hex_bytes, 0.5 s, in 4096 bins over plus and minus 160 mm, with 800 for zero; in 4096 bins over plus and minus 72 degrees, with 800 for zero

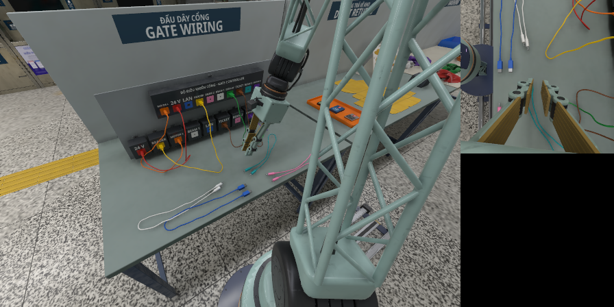R 76 501 540, -28 96 -9, -35 -1 94, 21. Base. Head -29 44. Camera 630, 0 70 71, 100 0 0

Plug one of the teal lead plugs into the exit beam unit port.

7507959AB8538106F9E1B800800800800800
